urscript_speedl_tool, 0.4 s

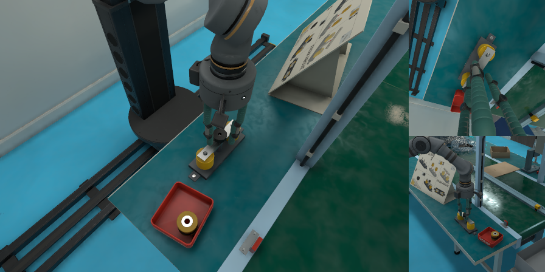R 44 469 334, 0 100 -1, 84 1 54, 44. Camera 1299, 1 82 57, 100 -1 0

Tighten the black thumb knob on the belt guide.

speedl(in_tool([0.000, -0.002, -0.031, 0.00, 0.00, -0.01]), a=5)
rq_move(151)
